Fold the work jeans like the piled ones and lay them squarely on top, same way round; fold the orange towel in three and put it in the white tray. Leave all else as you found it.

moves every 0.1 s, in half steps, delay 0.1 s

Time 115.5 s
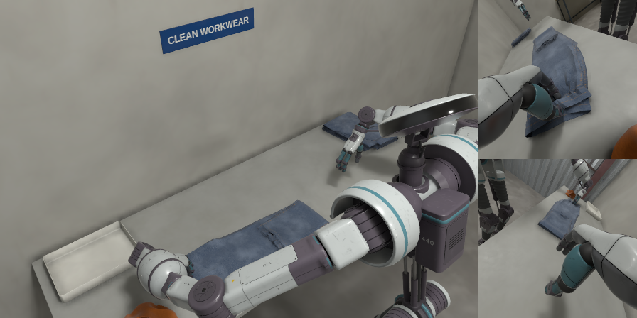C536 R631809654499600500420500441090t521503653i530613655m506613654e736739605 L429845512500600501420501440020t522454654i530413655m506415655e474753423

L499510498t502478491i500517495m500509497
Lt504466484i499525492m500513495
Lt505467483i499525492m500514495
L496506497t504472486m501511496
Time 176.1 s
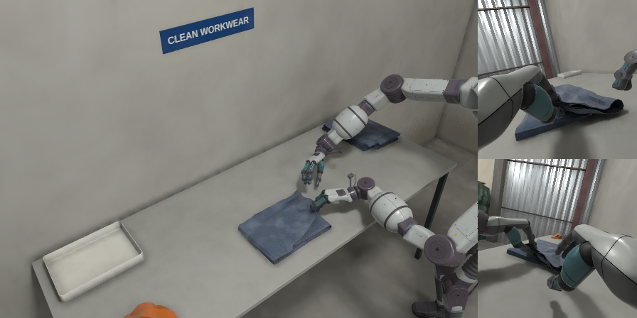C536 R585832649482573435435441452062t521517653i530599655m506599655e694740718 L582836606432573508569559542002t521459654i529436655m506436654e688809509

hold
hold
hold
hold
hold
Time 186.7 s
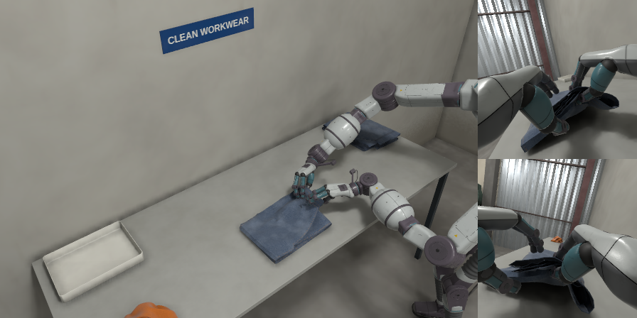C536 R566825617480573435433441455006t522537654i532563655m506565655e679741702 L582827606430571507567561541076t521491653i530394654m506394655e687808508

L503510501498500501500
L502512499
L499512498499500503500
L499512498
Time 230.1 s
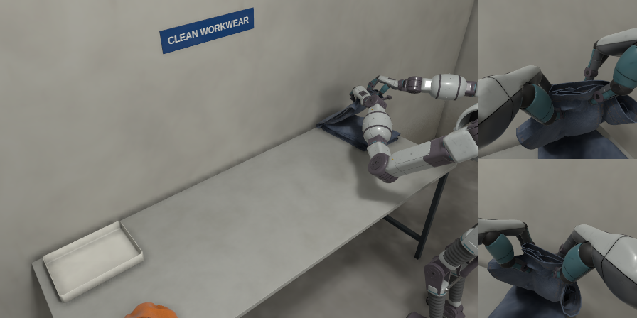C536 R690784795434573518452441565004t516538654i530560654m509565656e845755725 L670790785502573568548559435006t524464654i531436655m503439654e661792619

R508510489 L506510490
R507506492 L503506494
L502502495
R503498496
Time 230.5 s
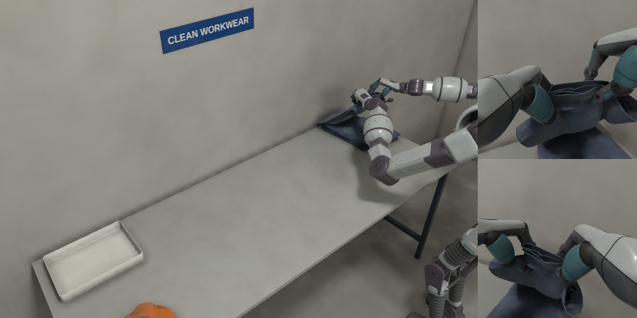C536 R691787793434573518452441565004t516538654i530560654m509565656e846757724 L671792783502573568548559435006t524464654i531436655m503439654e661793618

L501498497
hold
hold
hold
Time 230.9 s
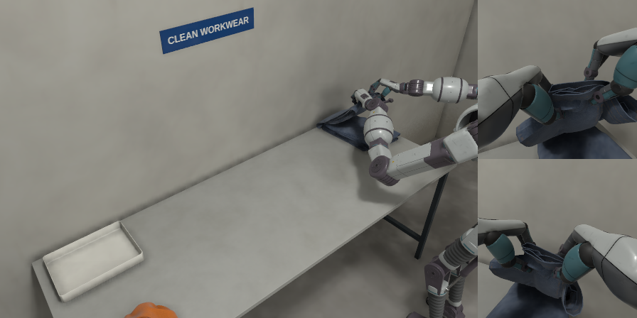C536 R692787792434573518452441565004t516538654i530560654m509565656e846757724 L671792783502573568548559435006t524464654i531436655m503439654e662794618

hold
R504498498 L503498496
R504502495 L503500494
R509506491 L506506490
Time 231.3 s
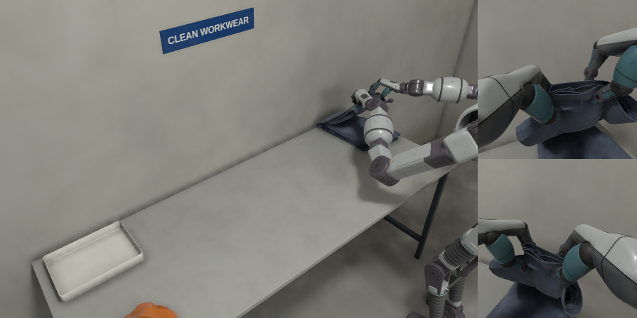C536 R692787792434573518452441565004t516538654i530560654m509565656e846757724 L672792782502573568548559435006t524464654i531436655m503439654e662794618

R511510487 L509510488
R516516482 L512514484
R518520479 L515518481
R521526475 L517524477
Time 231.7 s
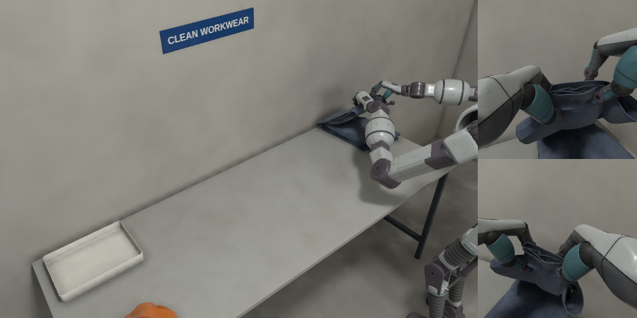C536 R694791789434573518452441565004t516538654i530560654m509565656e849760721 L674796780503573568548559435006t524464654i531436655m503439654e663797615

R522528474 L520528473
R523532471500498500500 L520528471500498500500
R525532470 L520530471e513522474
R525534470 L521532472e512520475
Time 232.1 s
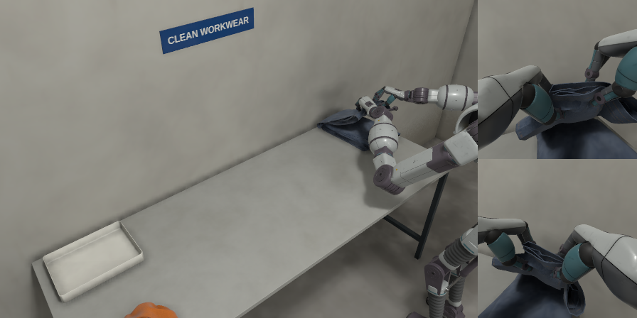C536 R698797784434573517452441565004t517538654i530560654m509565656e853764717 L678802775502573568548559435006t523464654i531436655m503439654e666801611

R523538471 L520534473e512520475
R522540474 L520536473
R521538475 L518536474
R521536475 L519532476
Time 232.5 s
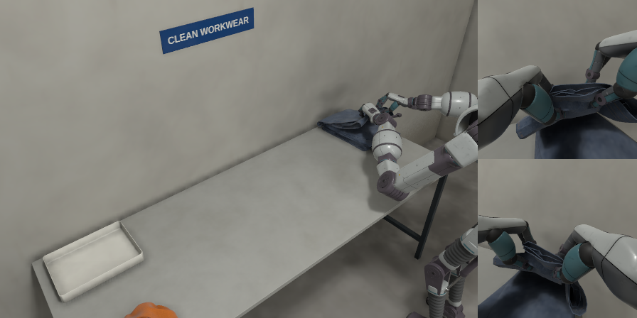C536 R703806778434573517451441565004t517538654i530560654m509565656e858771710 L682810769502573568548559436006t523464654i531436655m503439655e670807604

R522538474 L518534474
R521538475 L518534474
R519538476 L517534477498498501500
R516534480500498500500 L515532481e516514482
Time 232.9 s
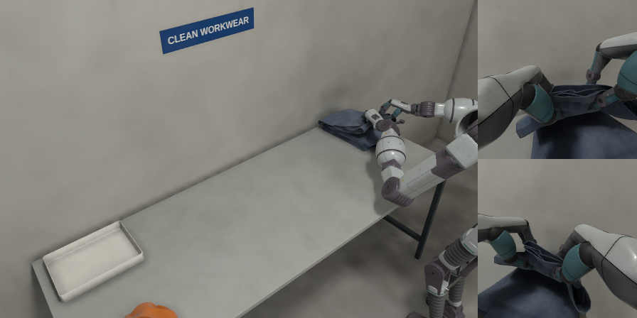C536 R707814773434573517452441565004t517538654i530560654m509565656e861777704 L686818764502573568548559436006t523464654i531436655m503439655e675811598

R516532482 L511528483e511512483
R511524487 L508522485e508510486
R509522488500500500500 L507518487e508508489
R506512494 L502510492e505504493
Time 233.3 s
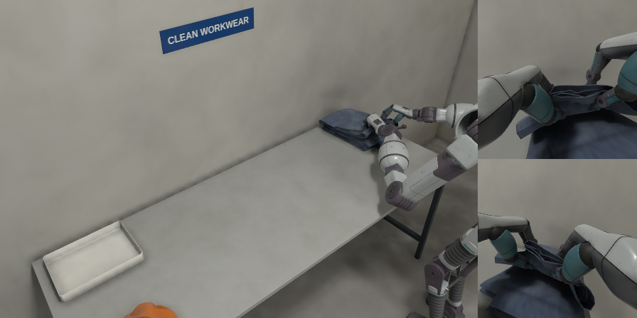C536 R709820770434573516451441565004t517538654i530560654m509565656e862780701 L688823762501573568548559436006t523464654i531436655m503439655e677813596

R505506497 L502506495e503502496
R504504498 Le499500498
hold
hold
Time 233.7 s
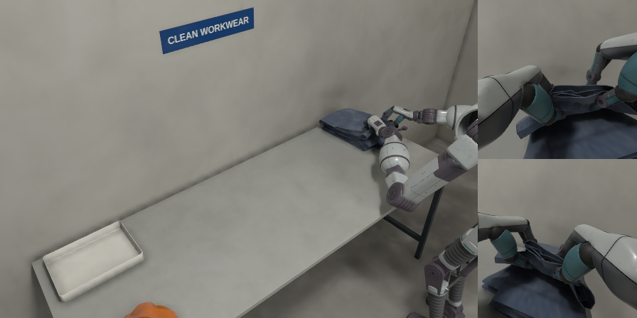C536 R710821769434573517451441565004t517538654i530560654m509565656e862782699 L689824761501573568548559436006t523464654i531436655m503439655e678814595

hold
hold
R502502499 L501500497
R504506498 L500504496
R504514495 L502510492
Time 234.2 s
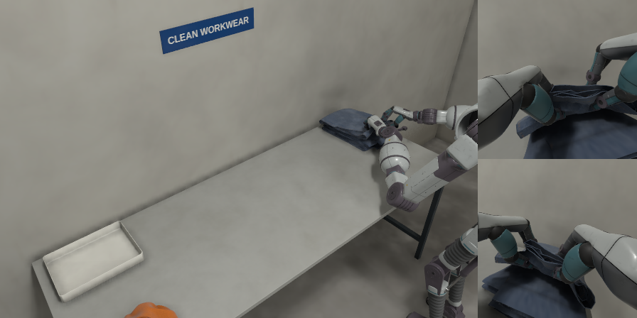C536 R710822769434573517451441565004t517538654i530560654m509565656e862782699 L689824761501573568548559436006t523464654i531436655m503439655e678814594

R505518493 L503514489
R506522490 L505518488499498498500
R506522490 L505518488
R505524493 L505520488
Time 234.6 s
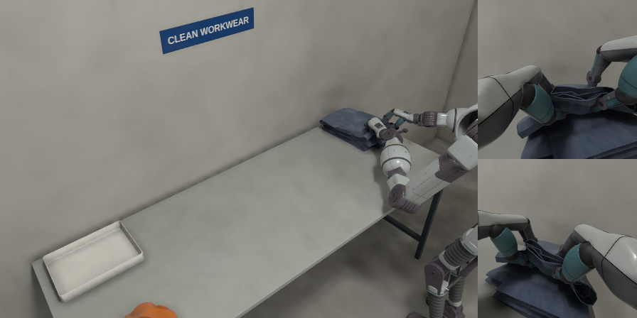C536 R711826767434573517451441564004t517538654i530560654m509565656e862785695 L690828759501573569549560436007t523464654i531436655m503437655e681816592

R505524493 L505522488e499504489
R504520495 L503522489
R503516496 L502522492
L501520493
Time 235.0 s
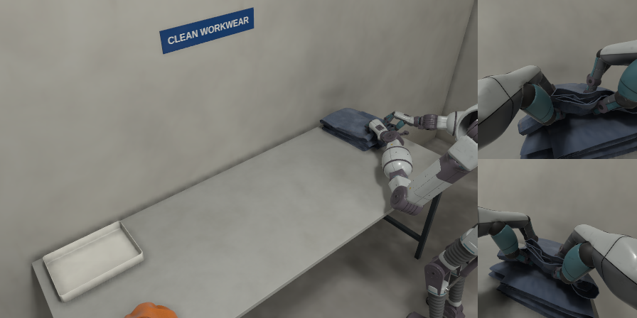C536 R711829766433573517451441564004t517538654i530560654m509566656e862788693 L691829758500572570548561437008t522463654i531436655m502434656e682817591

hold
R501510502
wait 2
R503508501 L500516496t503461486
R510506497499500498500t507532488i499485493m498489493 L504512491495500496500t502467489i497519492m504512494
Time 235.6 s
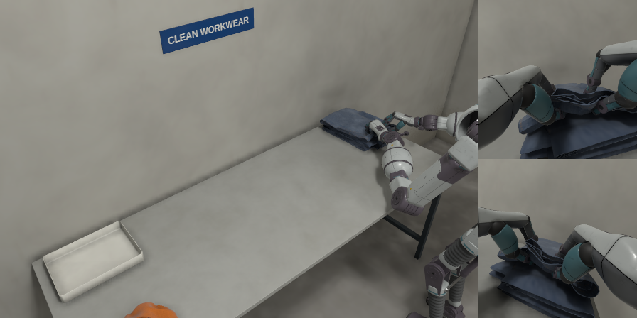C536 R711829766433572517452440564004t517538654i530560654m509566656e862789692 L691829758500572570548561437008t522463654i531436655m502433656e682817591

R515504494502500499500t505509496i500508500m498509498 L508504486t500489496i499492501m502494498
Rt504484500i500531502m497525499 L508504489496500497500t500514499i501475501m502474499
Rt502475500i497530500m498529499 L504500495t500524499i503469498m501470499
R496494502501500502500t501470501i496525498m499524498 L501496502499500498500t500529500i502472497m503476498
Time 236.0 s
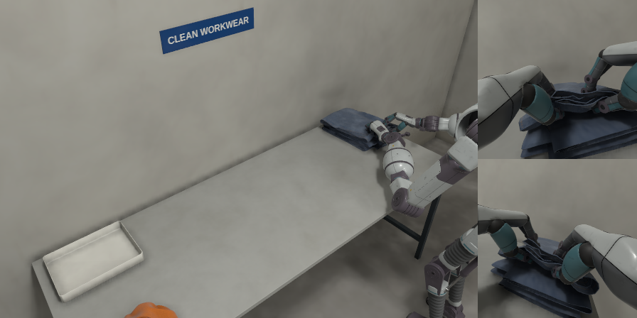C536 R714830765433572518452440564015t521540652i532573656m507578655e864790690 L692830756499572569548561437018t522461653i529424657m503422656e683818589

R496502500501500502500t499475500i497516498m500513499 L499502503502500499500t499525499i500484497m503487498
R497506499503500501500t499479499i499508499m500504500 L501508502t499520499i500496500m501497499
R499506498t499480498i500502500 L503508501500502500500t498519499m500501500
R500506496501500502500t498480499m500499500 L504506500501502502500t497519500i500502501
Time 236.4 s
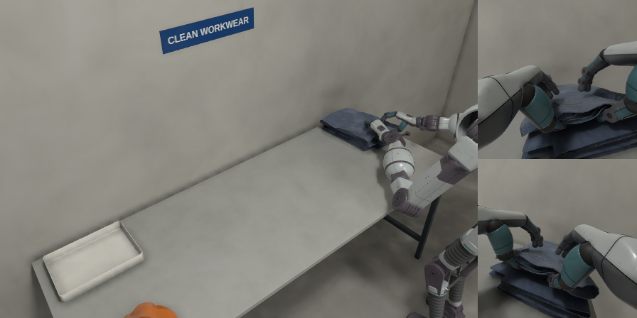C536 R713828765433571519452438563060t523521652i529601654m506602654e864790689 L692828756499571570548562438061t523479652i530398654m506398654e683818589

R501506497501500502500 L504506498501500502500
R500506496t497484500 L505506497501500502500
R501504497503500501500t497485500 L504504498501500502500t497515500
R503504496t497486500 L504504498501500502500t497515500
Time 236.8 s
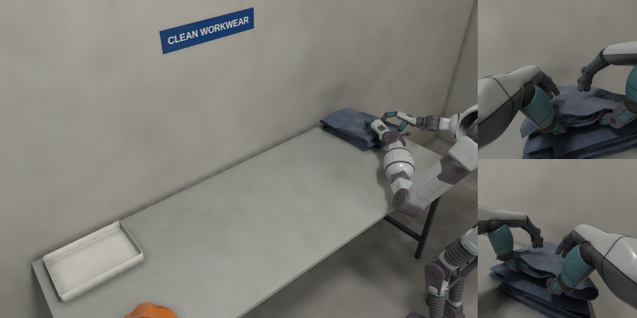C536 R713827765432570520453437562065t523515652i529600654m506601654e864791688 L692827756499570571547563438064t523484652i530400655m506399654e683818589

R503504496501500502500t497488500 L504504498501500502500t496514500
R502504495501500502500t497489500 L505504497503500501500
R502504495503500501500t497491500 L504504495503500501500
R503502494503500501500t497492500 L506504494501500502500t497511500
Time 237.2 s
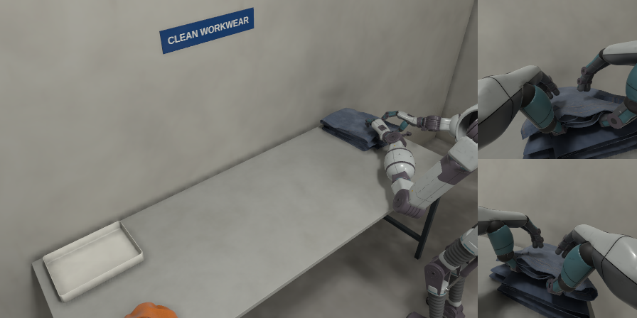C536 R714826764431569521454436561068t522512653i529600654m506601654e864793686 L693826755498569572547565440067t521487653i530400655m506399654e684819587

R503502494501500502500t497493500 L506502494501500502500t497510500
R503500494501500502500t498495500 L506500494501500502500t498508500
R504500491t498496500 L507500492t498506500
R506498490t499498500 L507500492t499504500
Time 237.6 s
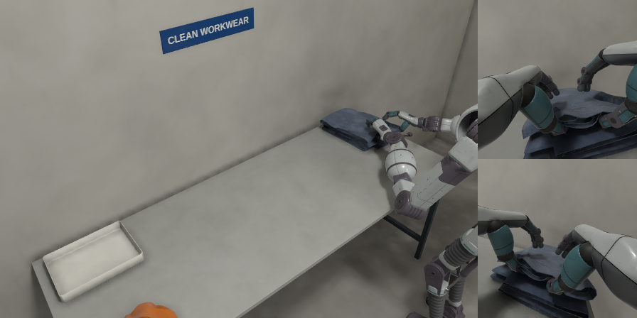C536 R715825763431569522454434560070t520510653i529600654m506601654e865793684 L694825754498568573546566440070t520490653i530400655m506399654e685820586

R508496489t500499500 L508498489t499502500
R507496487t500501500 L509498488t500501499
R508496485t501505500 L512496484t500499499e498500488
R511496483t502506500 L514496483t501494500
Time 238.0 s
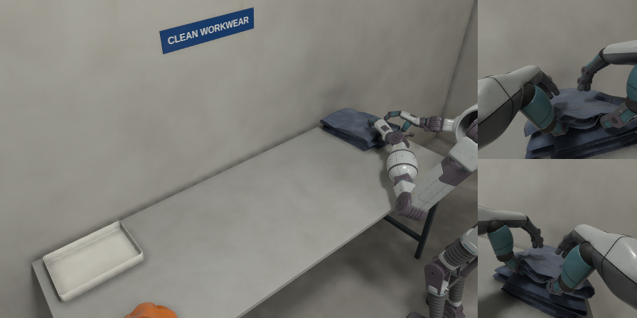C536 R716824760430568522454434560071t520509653i529600654m506601654e867793682 L695824752497568573546566440072t520492653i530400655m506399654e685820584

R515496481t502505500 L513496482t502494501
R515496481t501503500 L516498480t502495501
R515494481e520492491 L516494480t501497500
R515492481 L515492481
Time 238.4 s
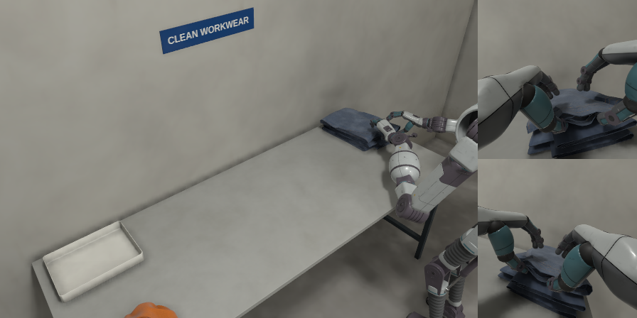C536 R719822757430568522454434560065t521515653i529600654m506601654e871792679 L698822748498568573546566440065t521485654i530400655m506399654e686821581

R515490481 L515492481
R515492481 L513490482
R512492480 L513490482
R511492483 L512490484
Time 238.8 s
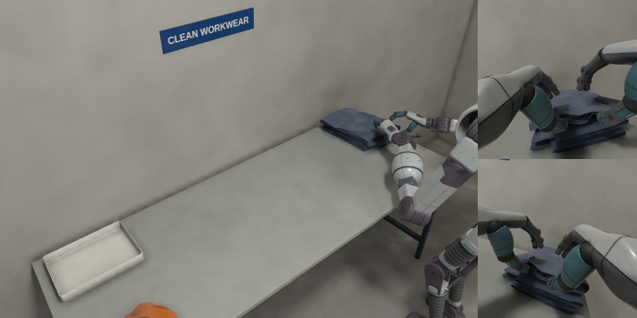C536 R722820753430568522454434560065t521515653i529600654m506601654e874791678 L701820744498568573546566440064t521484653i530400655m506399654e686822578

R511490483 L512490484e495500491
R512488484 L510490485
R512488484 L510490485
R510488485 L512488484
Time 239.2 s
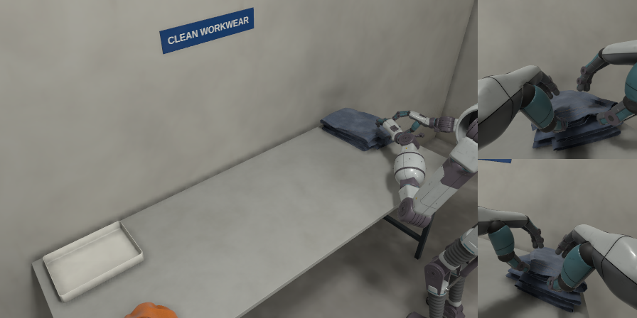C536 R724818749430568522454434560065t521515653i529600654m506601654e878789676 L703818741497568573546566440064t521484653i530400655m506399654e686822576

R509488488 L510488485
R505494493 L507494492
R503500496
R500502500
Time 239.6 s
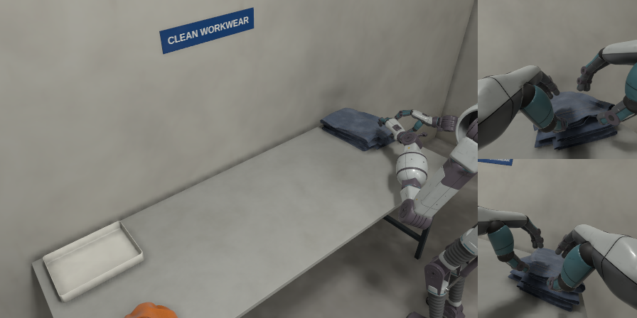C536 R726815747430568522454434560065t521515653i529600654m506601654e880788675 L705815738497568573546566440064t521484653i530400655m506399654e686822575

hold
L500500500
hold
R500502500
R500504500 L500502500
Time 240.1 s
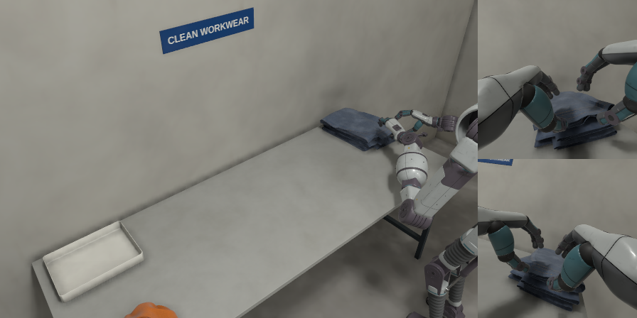C536 R726815747430568522454434560065t521515653i529600654m506601654e880788675 L705815738498568573546566440064t521484653i530400655m506399654e686822575

hold
hold
hold
R504494500499500498500 L498494496497500499500
R510486501497502495500 L494488489495498498500
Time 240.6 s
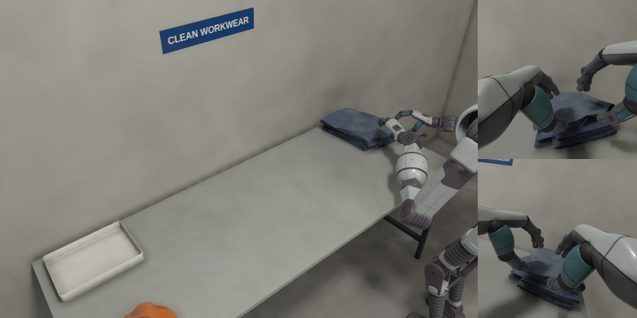C536 R726816747430568522454434560065t521515653i529600654m506601654e880787675 L705815738498568573546566440064t521484653i530400655m506399654e686822575

R519470506495504491500 L485472481490496499500
R527460508492506486500 L478462473485494497500
R537446514489508481500e539380577 L469448464481492494500e457482512
R541440516488508474500 L460444460477492495500e449476519
